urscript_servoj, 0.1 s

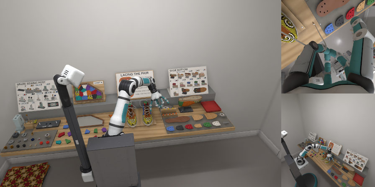R joints 32 32 84 -28 75 150, 483 -396 219, -36 -31 -88, -91 -9 40, 0, tips 0 -6 135, 89 -29 145, 6 4 137, -5 4 137, -89 -29 145. Torso joints 693. Base. Camera -838 -131 1203, 85 -6 -53, -10 -99 -5
servoj([0.5579, 0.5667, 1.4634, -0.4833, 1.3009, 2.6095])
rq_move(255)
set_thumb([0.000, -0.006, 0.135])
set_index([0.089, -0.029, 0.145])
set_middle([0.006, 0.004, 0.137])
set_ring([-0.005, 0.004, 0.137])
set_little([-0.089, -0.029, 0.145])
set_torso([0.693])
set_base([0.000, 0.000, 0.0000])

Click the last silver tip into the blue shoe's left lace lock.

servoj([0.5933, 0.5631, 1.4912, -0.4439, 1.3052, 2.6264])
set_thumb([0.000, 0.006, 0.125])
set_index([0.089, -0.028, 0.145])
set_middle([-0.004, -0.005, 0.127])
set_ring([0.004, -0.006, 0.127])
